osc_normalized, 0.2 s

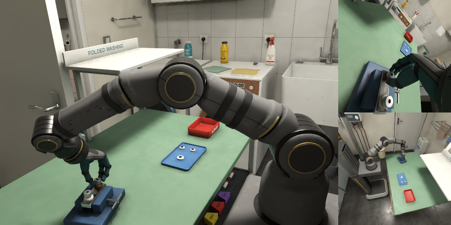R 536 102 83, 0 0 -100, -14 -99 0, 17, tips 13 24 104, 20 54 105, 5 53 105. Base. Camera 35 534 512, 48 -80 -36, -87 -49 -6

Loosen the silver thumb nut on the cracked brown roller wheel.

[0.000, 0.000, 0.000, 0.000, 0.000, 0.000, 0.75, 0.000, 0.008, 0.000, 0.000, -0.011, 0.000, 0.000, -0.019, 0.000, 0.000, 0.000, 0.000]
